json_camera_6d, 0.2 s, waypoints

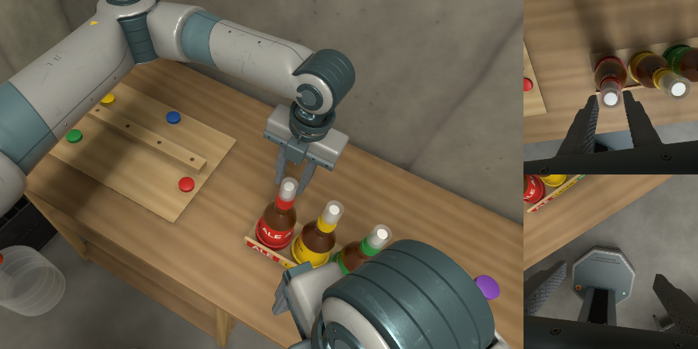R 52 222 415, -10 55 83, 37 80 -48, 128. L 57 15 702, -10 55 83, 87 46 -19, 37. Base. Camera 848, 10 -54 -83
{"right": {"position": [0.052, 0.222, 0.415], "rotation": [0.925, -0.255, 0.283, 0.367, 0.798, -0.479], "gripper": 0.128}, "left": {"position": [0.057, 0.015, 0.702], "rotation": [0.485, -0.702, 0.522, 0.869, 0.457, -0.192], "gripper": 0.037}, "base": [0.000, 0.000, 0.000]}

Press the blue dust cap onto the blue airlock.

{"right": {"position": [0.052, 0.223, 0.415], "rotation": [0.924, -0.255, 0.284, 0.367, 0.798, -0.478], "gripper": 0.128}, "left": {"position": [0.056, 0.010, 0.698], "rotation": [0.485, -0.702, 0.522, 0.868, 0.457, -0.192], "gripper": 0.037}, "base": [0.000, 0.000, 0.000]}
